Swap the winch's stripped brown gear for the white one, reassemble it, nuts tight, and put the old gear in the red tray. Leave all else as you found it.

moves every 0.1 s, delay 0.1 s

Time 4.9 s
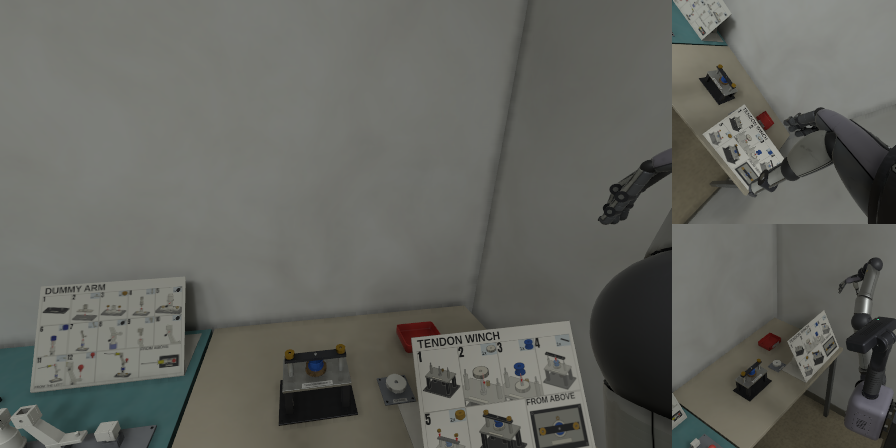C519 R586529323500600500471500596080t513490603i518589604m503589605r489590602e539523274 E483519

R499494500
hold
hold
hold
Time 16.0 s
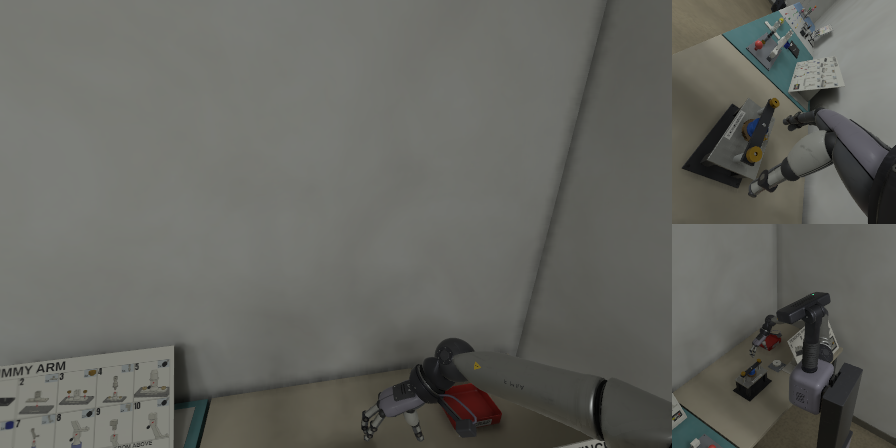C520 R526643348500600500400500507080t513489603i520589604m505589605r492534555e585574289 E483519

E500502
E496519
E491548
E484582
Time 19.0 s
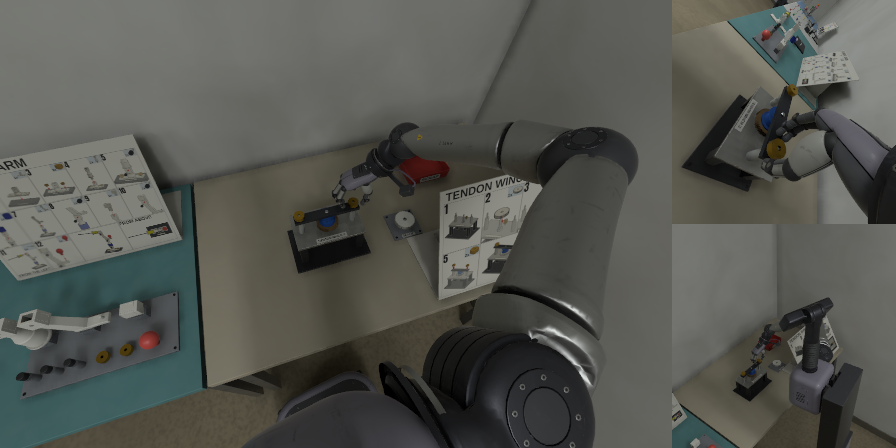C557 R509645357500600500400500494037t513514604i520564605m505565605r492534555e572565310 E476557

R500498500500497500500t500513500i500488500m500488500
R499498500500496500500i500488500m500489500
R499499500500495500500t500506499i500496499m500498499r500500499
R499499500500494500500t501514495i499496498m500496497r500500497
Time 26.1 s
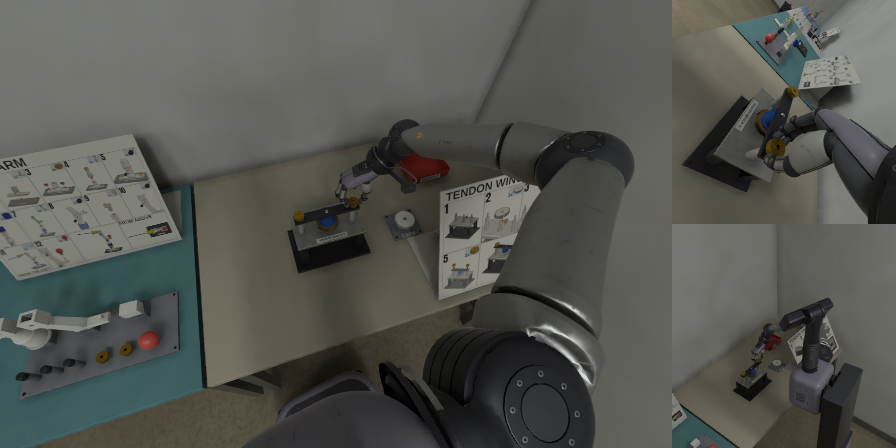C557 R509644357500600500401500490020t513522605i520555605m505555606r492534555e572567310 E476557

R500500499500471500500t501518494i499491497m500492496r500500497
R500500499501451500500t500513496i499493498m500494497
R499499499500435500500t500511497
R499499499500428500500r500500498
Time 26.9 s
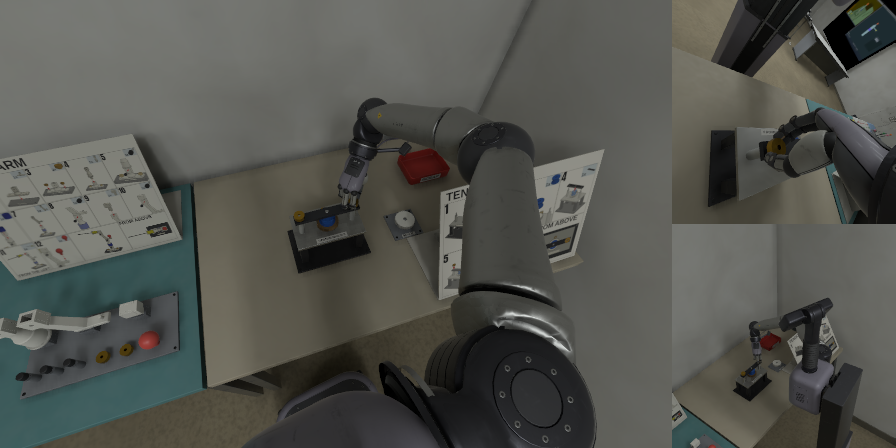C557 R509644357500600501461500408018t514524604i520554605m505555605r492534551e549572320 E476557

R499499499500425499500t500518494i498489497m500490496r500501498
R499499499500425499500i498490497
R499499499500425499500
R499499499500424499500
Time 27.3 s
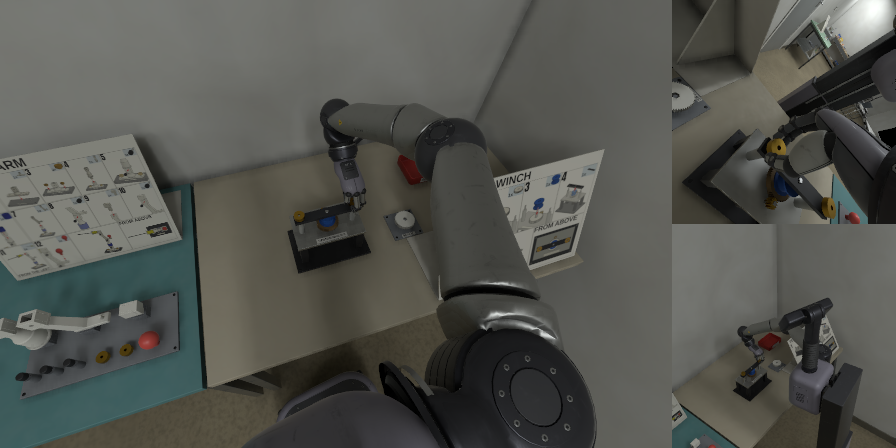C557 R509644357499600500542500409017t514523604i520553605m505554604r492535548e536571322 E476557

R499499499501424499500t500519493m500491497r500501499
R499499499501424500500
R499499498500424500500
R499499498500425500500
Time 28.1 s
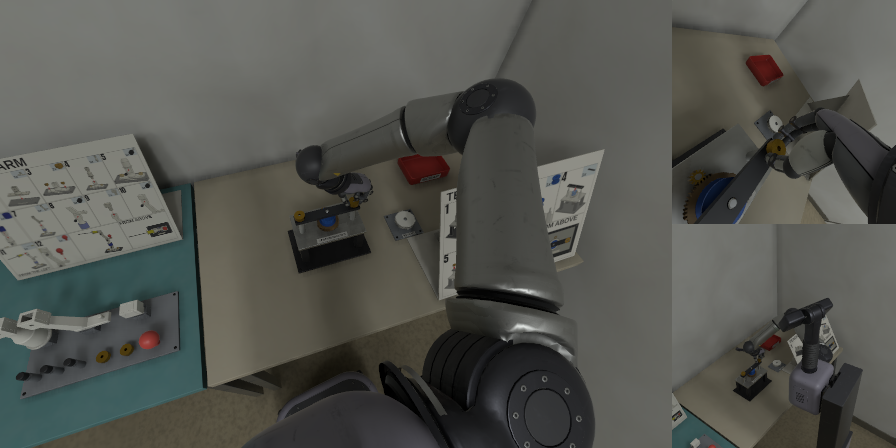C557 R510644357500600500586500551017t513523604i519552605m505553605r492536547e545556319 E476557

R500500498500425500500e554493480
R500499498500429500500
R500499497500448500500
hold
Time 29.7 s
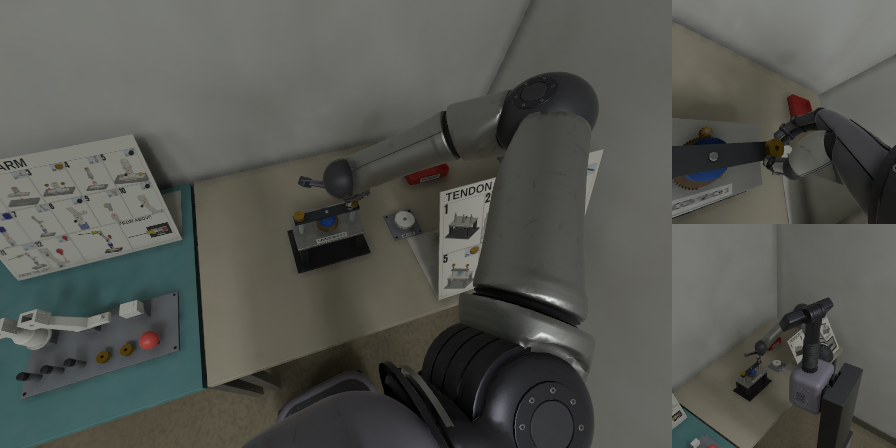C557 R510644357499600498555502583028t513519604i520558605m506559606r492536548e553553317 E476557

R498499498499574498500t500498501r500499505
R498499498499573498500r500499504
R498499498499573498500t500501500r500499504
R499499497500573499500r500500502
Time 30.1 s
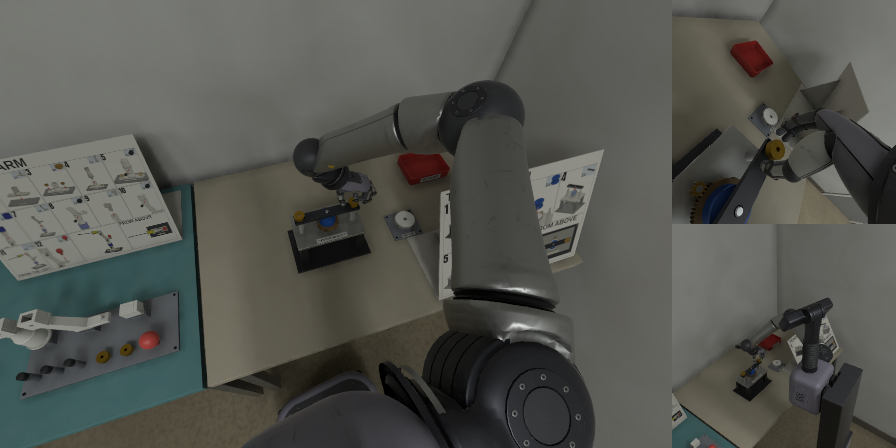C557 R510644357499600498599501516039t513513605i520564605m506565606r492534553e539558321 E476557

R499499497500573499500
R499499498500573499500
R499499499499573498500
R499499499499573498500
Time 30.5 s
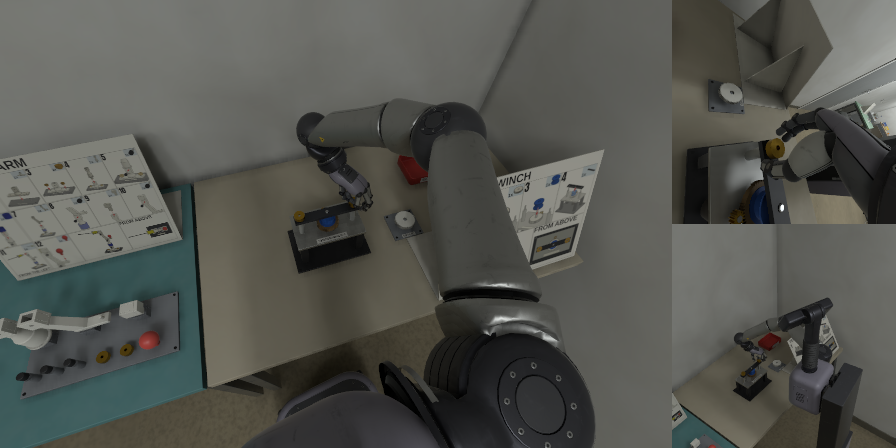C557 R509644357499600499579500439038t513514604i520564605m506565606r492534555e534567322 E476557

R500499499499573499500
R500499499500573499500
R500499499500574499500
R500499499499574498500
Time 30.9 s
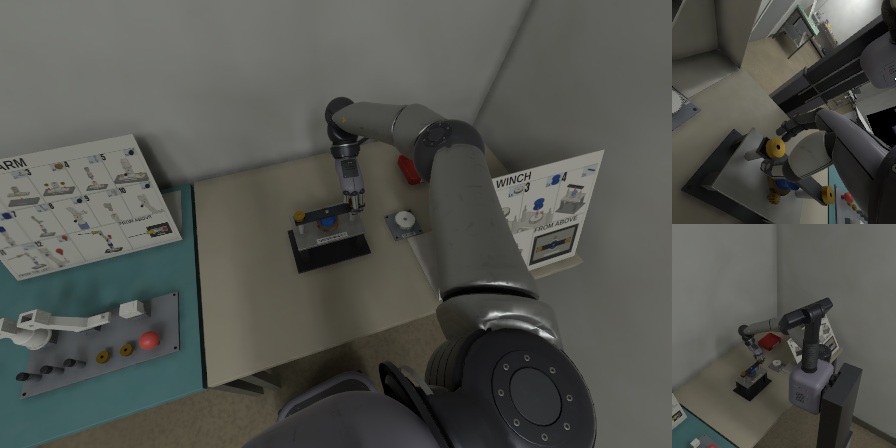C557 R509644357500600498520498402038t513514604i520564605m506565606r492534555e538572322 E476557

R500498499499574499500
R500498499499573499500
R500498498500573499500
R499498498500571499500
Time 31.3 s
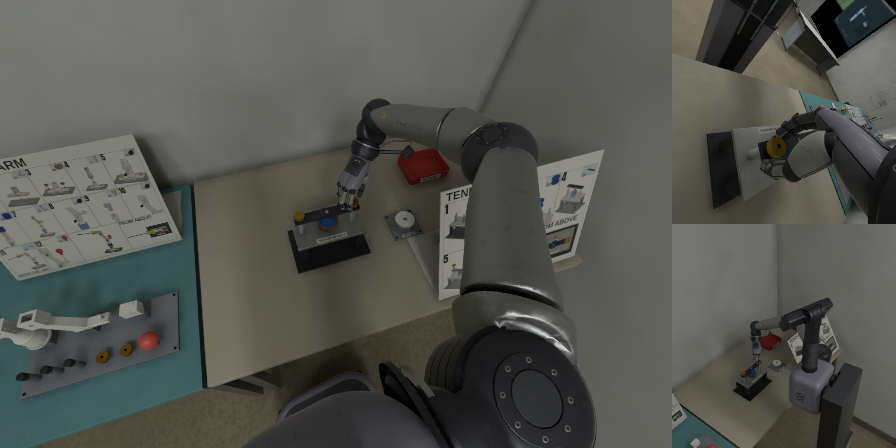C557 R509644357500600498434499425038t513514604i520564605m506565606r492534555e554571319 E476557

R498498497501559500500
R498499497502542501500
R498499498502524501500
hold
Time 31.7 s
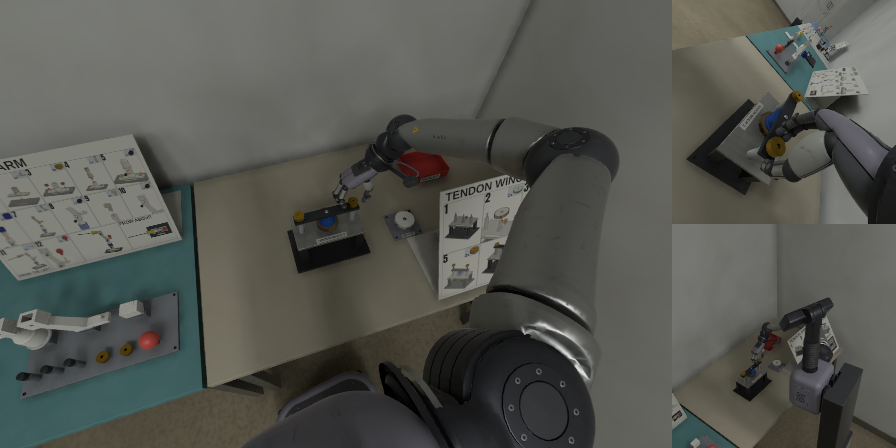C557 R509644357500600498401500484038t513514604i520564605m506565606r492534555e570566311 E476557

hold
R499500499
hold
hold
R499499499501498500500t500508500i500491500m500491500
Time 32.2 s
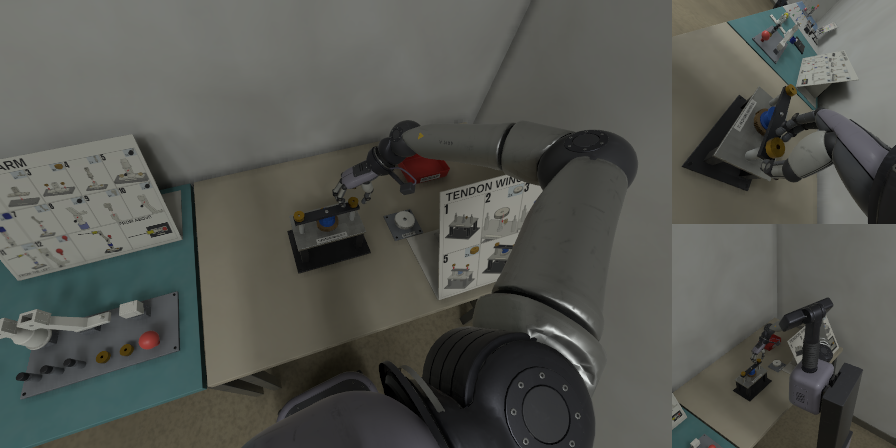C557 R509644357500600499400500494038t513514604i520564605m506565606r492534555e572566310 E476557

R500499499501496500500t500512500i500488500m500487500
R500499499500495500500i500489500
R500499499500495500500t500503500
R499499499500494500500t500502499i500498499m500497498
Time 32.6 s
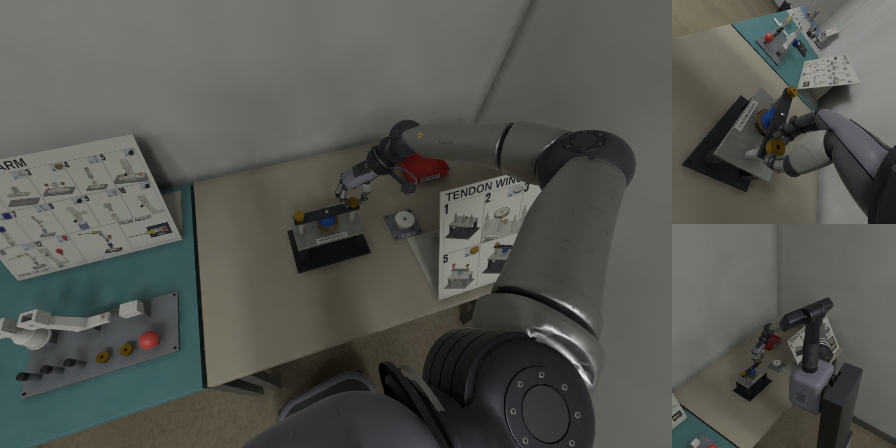C557 R509644357500600500400500490020t513522605i520555606m506555606r492534555e572566310 E476557

R499499499500489500500t501511497i499494498m499494497r500500498
R500500499500471499500t501519494i498491497m499491496
R500499499500451499500t501520494i498490497m499490496r500500497
R499499499500435500500t501520493i498488496m500489495
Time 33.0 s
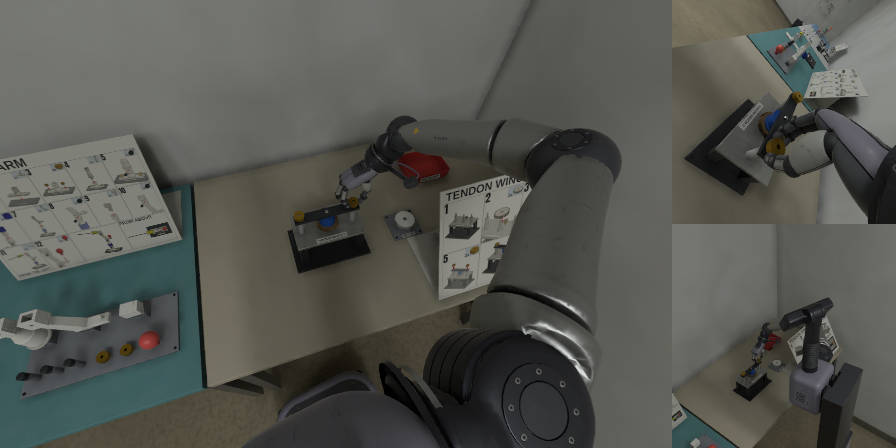C557 R509644357500600500404500472018t513523604i520554605m505554605r492534554e569567312 E476557

R499499499500428500500r500500498
R499499499500426500500r500500498
R500499498500425500500t501519494r500500498
R500499498499425500500
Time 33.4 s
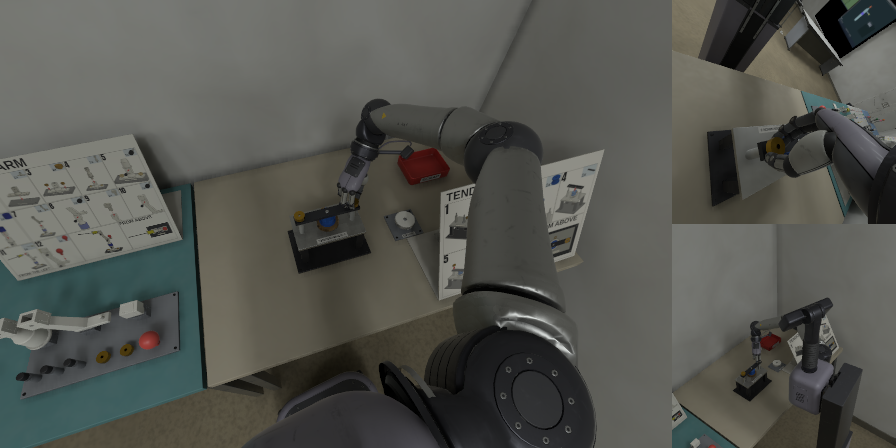C557 R509644357500600501452501412017t513524604i520554605m505553605r492534551e553570319 E476557

R500499498499425500500t500513496i499491497m500493497r500500498
R500499499499425499500r500501498
R500499499500425499500t500516495i499490497m500492497
R500499499500425499500t500514496i499492498m499493498r500501498
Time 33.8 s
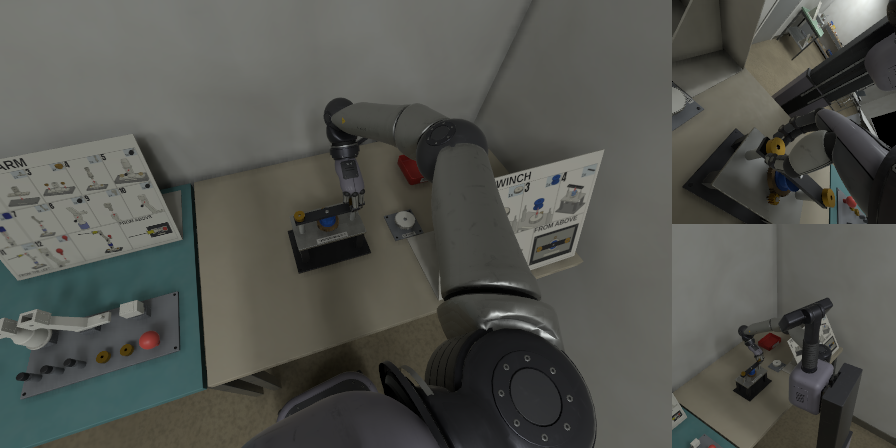C557 R509644357500600500533500406018t513523604i520554605m506553605r492534549e538572322 E476557

R500499500500425500500t501514496
R500499500500425500500t501516495i499491497m499492497r500501499
R500499500500425500500t502518495i499490497m500491497
R500499499500425500500t502520493i499489496m500490496
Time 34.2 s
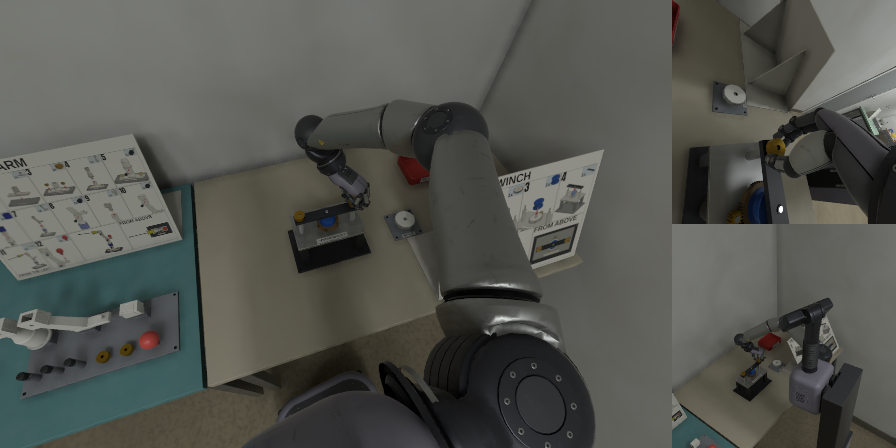C557 R509644357500600500592500461018t512523604i520554605m505553605r492535547e535566322 E476557

R500499500500425500500
R499499500500426500500m500491496
R499499500500426500500t502521493i498490497
R499499499500426500500
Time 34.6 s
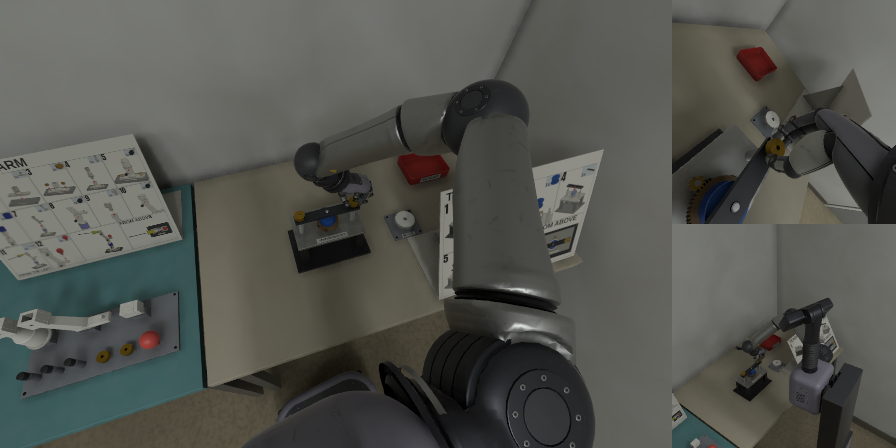C557 R510644357500600500591500542017t512523604i521553605m505552605r492536547e542557320 E476557

R499499499500425500500
R499499499500425500500
R499499499501429500500
R498499498501448500500e538501483
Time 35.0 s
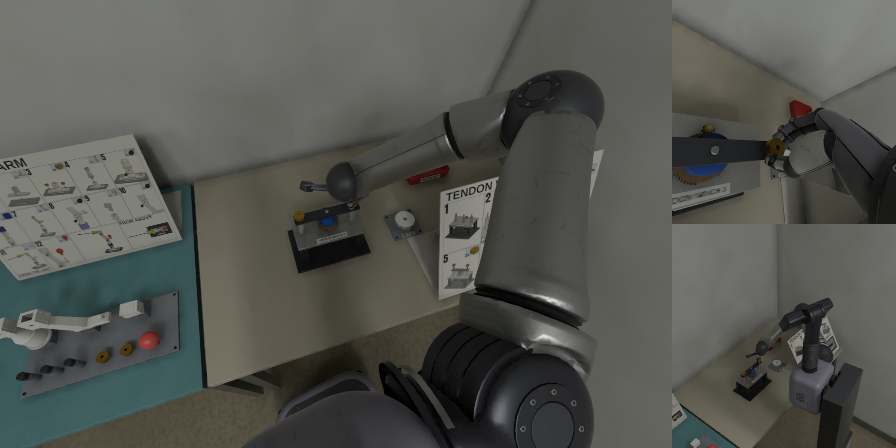C557 R510644357500600499530501595017t512523604i520553605m505552605r492536547e555552315 E476557

hold
R498500498500488500500
hold
R499499499
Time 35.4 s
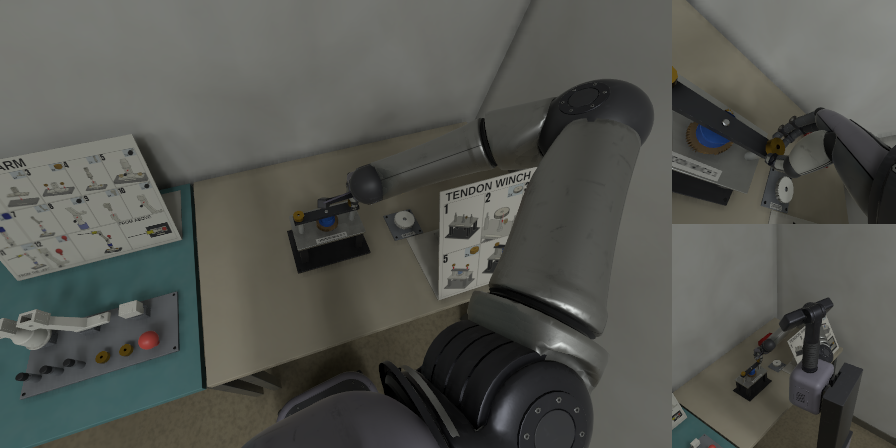C557 R509644357500600500495500600017t512523604i520553605m505553605r492536547e564552311 E476557

hold
hold
hold
R499499499499504500500t501510497i499494498m500495498
R499498499498511500500t500501500i500499500m500499500
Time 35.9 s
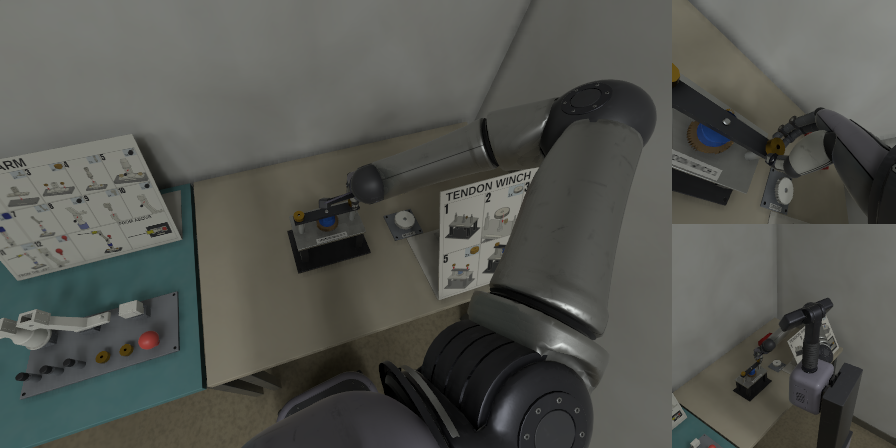C557 R509644357500600500494500600017t512523604i520554605m505553605r492536547e565552311 E476557

R499498500498530500500t500498500i500501500m500501500
R499499500499550500500t500497500i500503500m500502500
R499499500500565499500t500497500i500504500m500503500
R499499499500571499500t501493500i500509500m500509500r500499502
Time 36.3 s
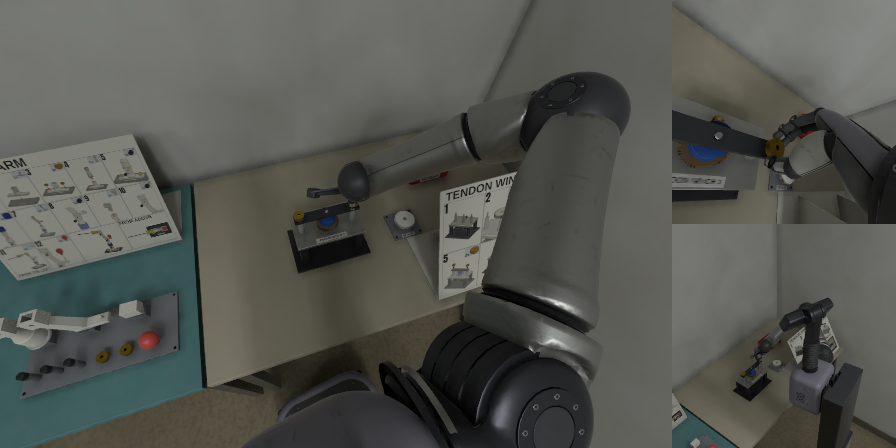C557 R509643357499600498528502596023t512520604i520556606m505555606r492536547e559551313 E476557

R499499498500573498500t501493500m500510500r500499504
R499499498500574498500t501495500m500507499r500498505e458518514
R499499498500574498500r500499505
R498499498499574498500r500499504
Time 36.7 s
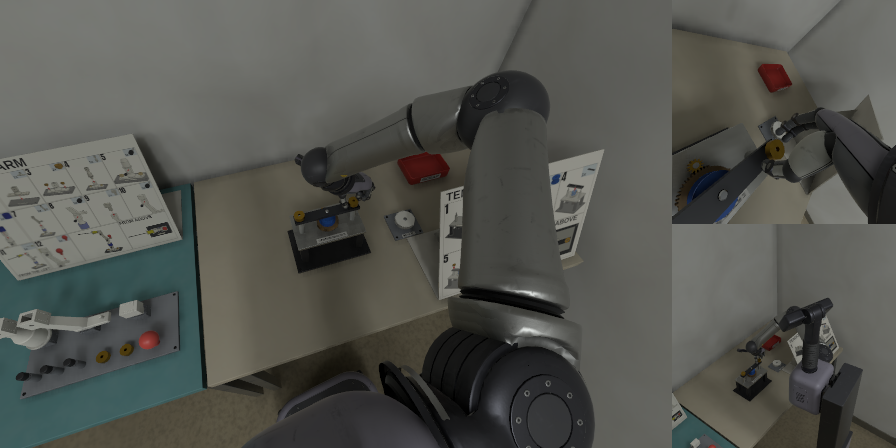C557 R510643357499600499584501555037t512514604i521564606m505564605r492534551e545554319 E476557

R499500497499573499500r500500503
R498499497499573499500
R499499498500573499500
R499499498500573499500
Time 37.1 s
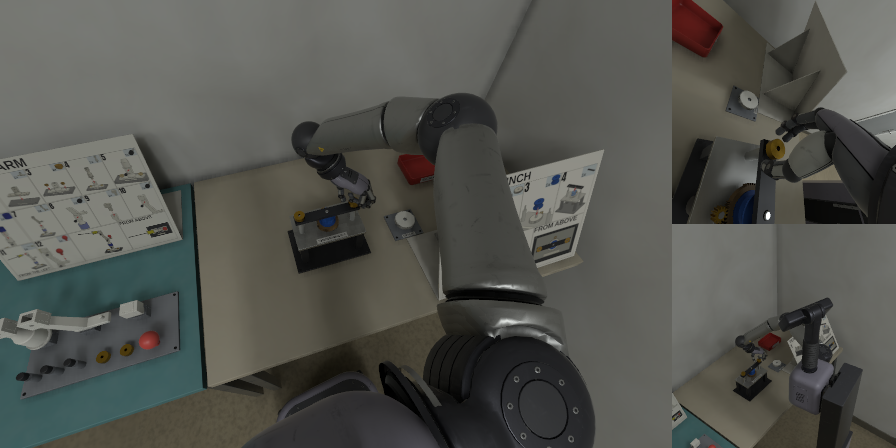C557 R510644357499600498597500476038t513514604i521564606m505565605r492534555e536562321 E476557

R499499499499573499500
R499499499499573499500
R500499499499573499500
R500499499500573498500
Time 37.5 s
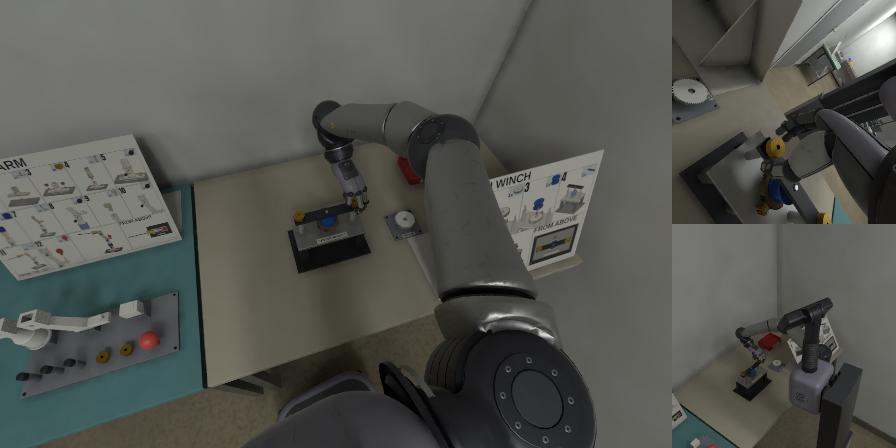C557 R509644357499600499549499413038t513513604i521564606m505565605r492534555e534570322 E476557

R500499499500573498500
R500498499499573499500
R500498498499574499500
R500498498499574500500
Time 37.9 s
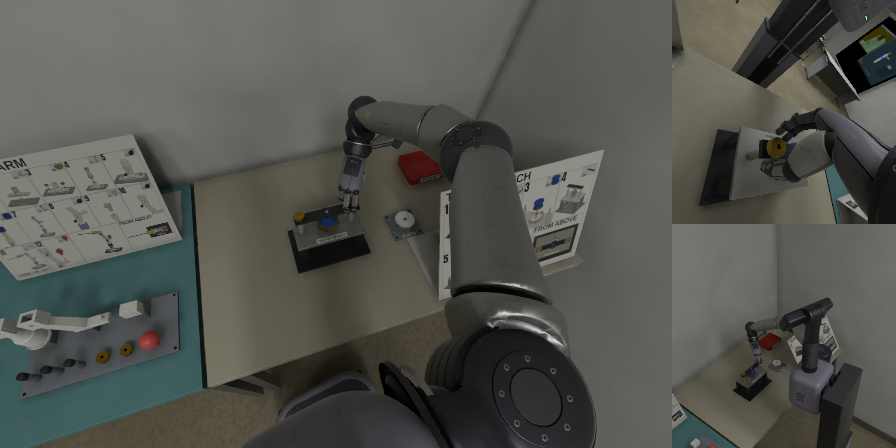C557 R509644357500600499460499408038t513513604i521564606m505565605r492534555e545572321 E476557

R499498498500574499500
R499498498500571500500
R498499498501558500500
R498499497502542501500
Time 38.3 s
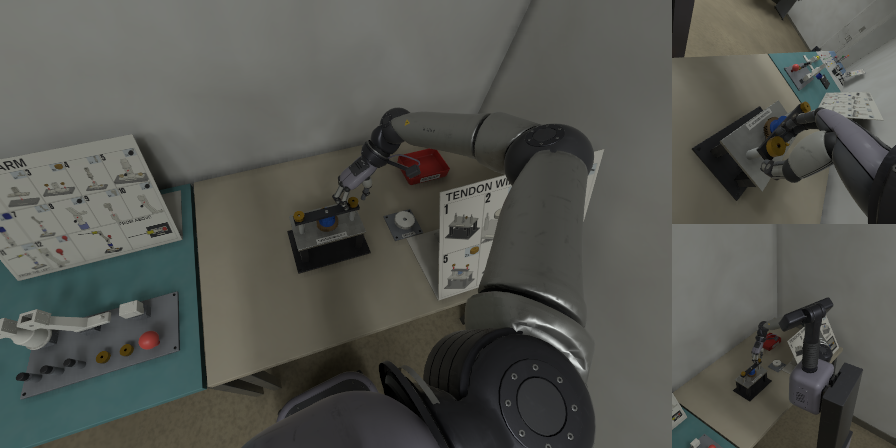C557 R509644357501600498406500465038t513513604i521564606m505565605r492534555e564568315 E476557

R498499498502524501500
hold
hold
R499500499
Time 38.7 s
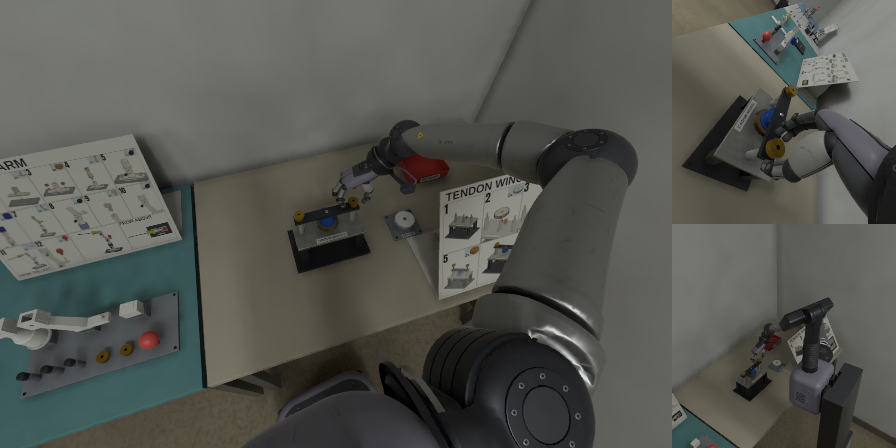C557 R509644357500600500400500493038t513513604i521564606m505565605r492534555e572566310 E476557

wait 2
R499499499500498500500t500508500i499490499m500493500
R500499499500496500500t500512500i499487499m500489500
R500499499500495500500t500512500m500489500
R500499499500495499500t500503500i500496500m500496500
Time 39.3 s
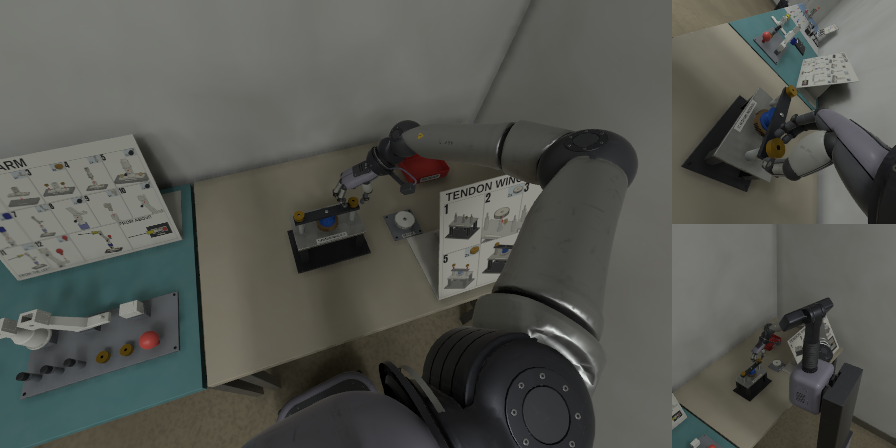C557 R509644357499600500400499492026t513519604i520557605m505559605r492534555e572566310 E476557

R500499499500494499500t500499500i500500501m500498500
R499500499500489500500t501507498i499496499m500498499
R500500499500471500500t501516495i499492497m500494497r500500498
R500500499500451500500t502521493i499489496m500491496
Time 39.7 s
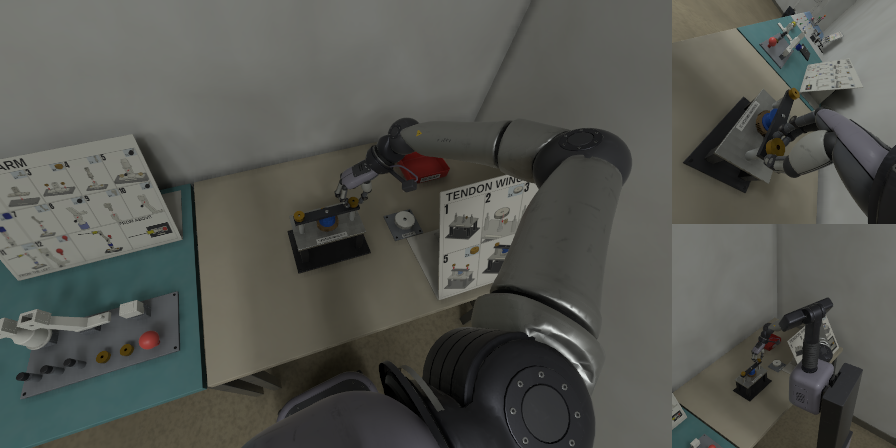C557 R509644357500600500401500487021t513521605i520556606m505555605r492534555e571566311 E476557

R500499499500435500500r500500497
R499499499500428500500i498488496m500490496
R499499498500426500500r500500498
R499499498500425500500r500500498
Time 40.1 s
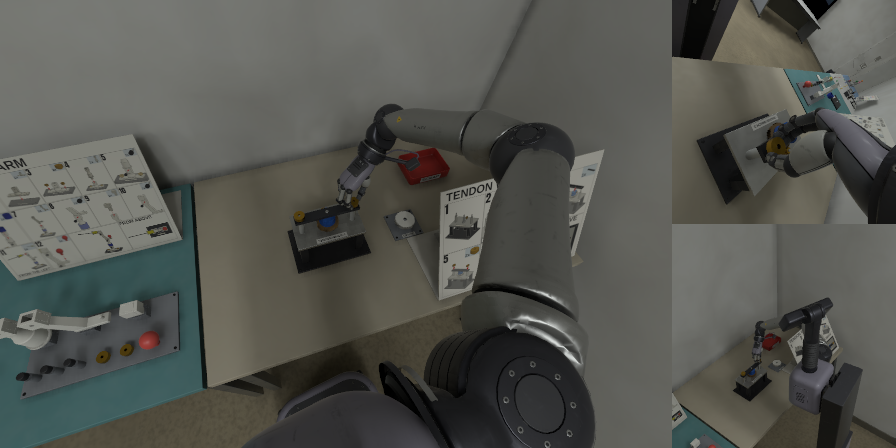C557 R509644357500600500421500439017t512525604i521555605m505554604r492534553e558569317 E476557

R499499498500425500500r500500498
R500499499499425499500t502516495i499490497m500493497r500500498
R500499499499425499500t502518494i499489497m500492497r500500498
R500499499500425499500t502519494r500501498
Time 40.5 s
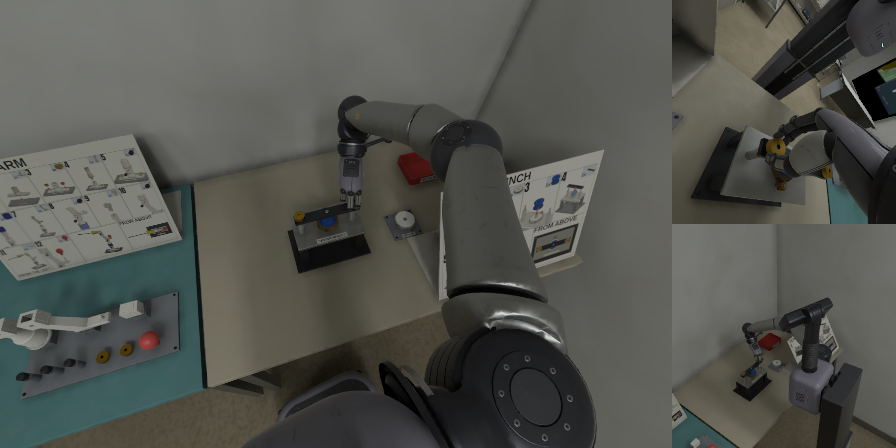C557 R509644357500600501502501400017t513524604i520555605m505554604r492534550e540572322 E476557

R500499499500425500500t502516495i498490497m499493498
R500499499500425500500t501514496i498491498m499494498r500501499
R500499499500425500500t502516495i498490497m500493498r500501499
R500499499500425499500t502518494i499489497m500492497
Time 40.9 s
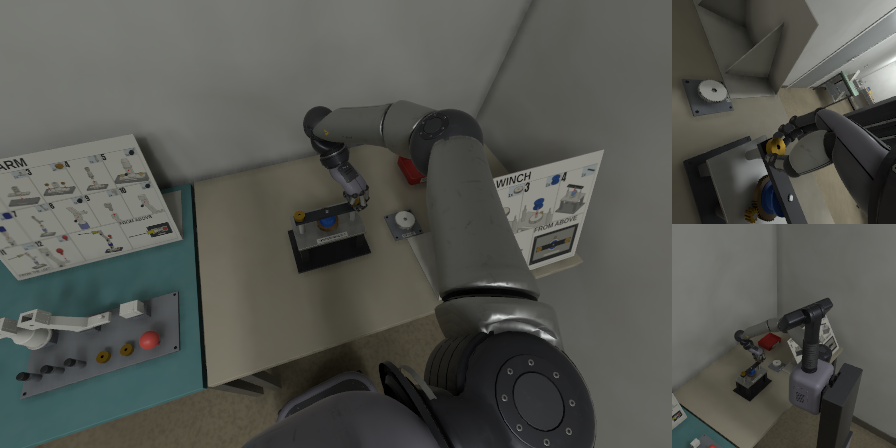C557 R510644357500600500568500427017t513524604i520554605m505554604r492535548e535567322 E476557

R500499499500425499500t502520493i499489496
R500499500500425500500r500501499
R500499500500426500500
R500499500500426500500
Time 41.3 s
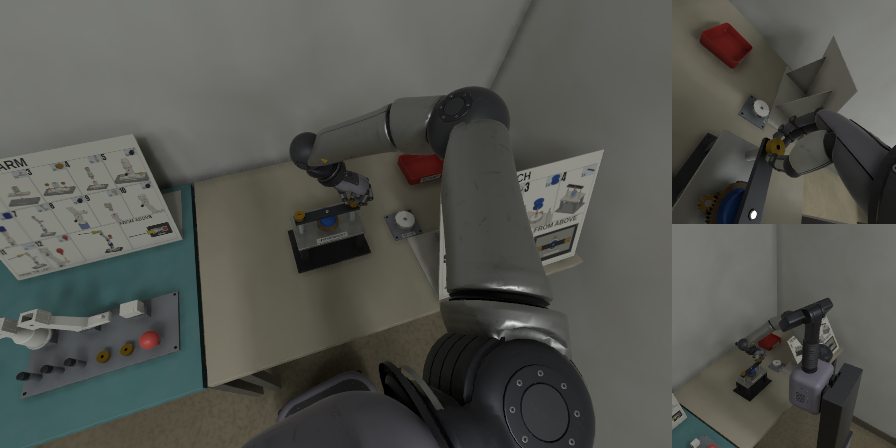C557 R510644357500600500599500513017t512524604i520554605m505553604r492536547e539559321 E476557

R499499499500426500500
R499499499500425500500
R499499499500425500500
R499499499500429500500
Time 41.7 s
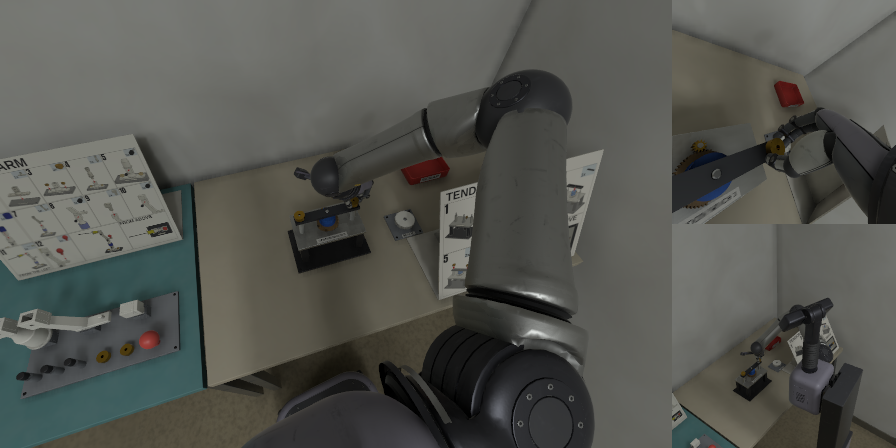C557 R510644357500600500558500582017t512523604i520554605m505552604r492536547e551552317 E476557

R499499499501448500500
hold
hold
R499499499500497500500
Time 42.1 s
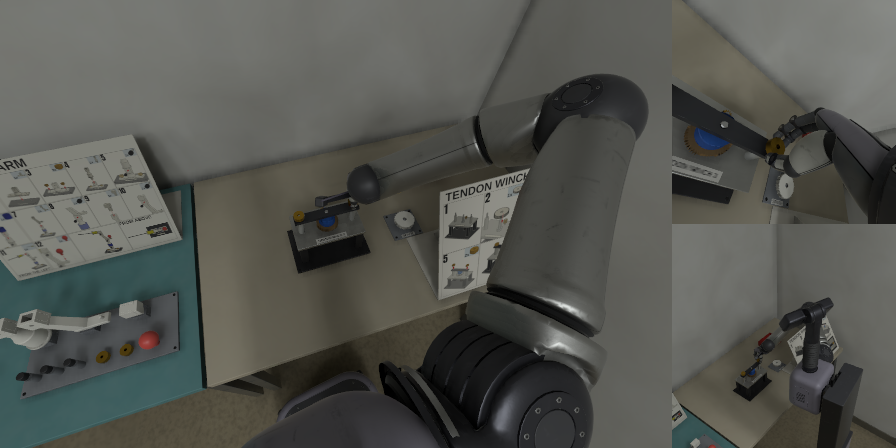C557 R509644357500600500497500600017t513524604i520554605m505553604r492536547e563551311 E476557

hold
hold
hold
R499499499499503500500t501510498i499494499m500496499
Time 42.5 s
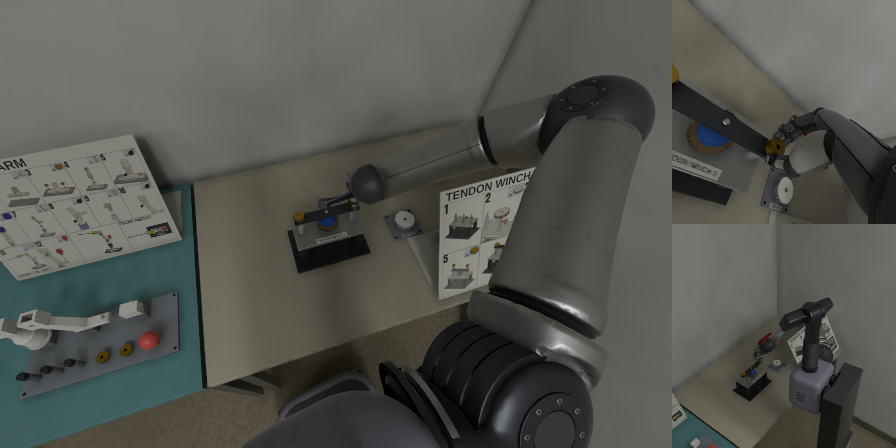C557 R509644357500600500495500600017t513524604i520554605m505553604r492536547e564551311 E476557

R499498499499510500500t499500500i500499500m500499500
R499498500499529500500t500498500i500501500m500501500
R499499500499549500500t500498500i500503500m500503500e468503515
R499499500500564499500t501497500i500504500m500504500
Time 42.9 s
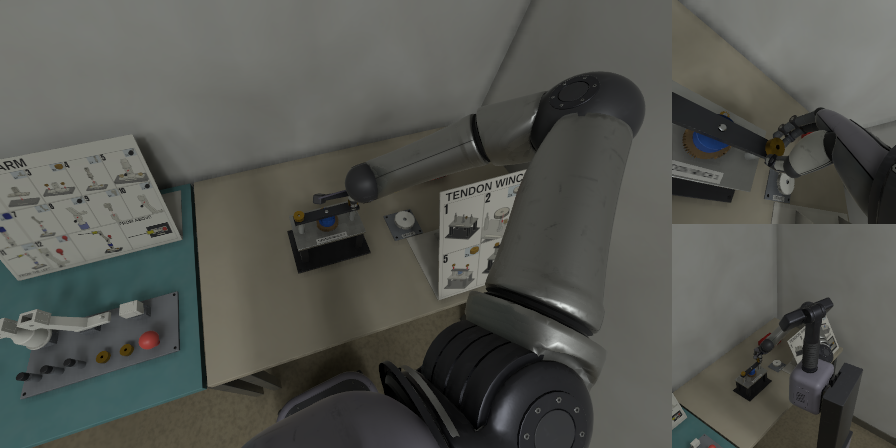C557 R509643357500600499512501599021t512521604i521555605m505554605r492536547e562550312 E476557

R498499499500571499500t501493500i500508500m500509500r500499502
R499499499500573498500t501492500i500507500m500508500r500499504
R499499498500574499500t500495500r500499504
R499499497500574499500m501503500r500499505
